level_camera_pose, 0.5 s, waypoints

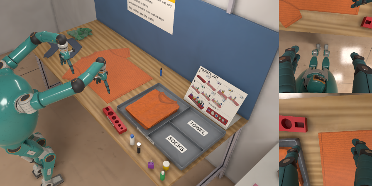R -286 1331 1520, -1 100 1, -63 -1 77, 126, tips 0 -72 147, 12 71 148, -12 71 148. L -534 1166 1550, 0 100 0, 65 0 -76, 126, tips 0 72 147, 12 -71 148, -12 -71 148. Base. Camera 1488, -1 68 74, 100 1 0
R428833630499600501437499577126t500500500i500500500m500500500 L366791638500600500565500424126t500500500i500500500m500500500 B500500500

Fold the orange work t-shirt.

R429837631499600501437499577114t500506498i500493498m500493499 L356796658500600500573500432113t500494499i500508499m500508499
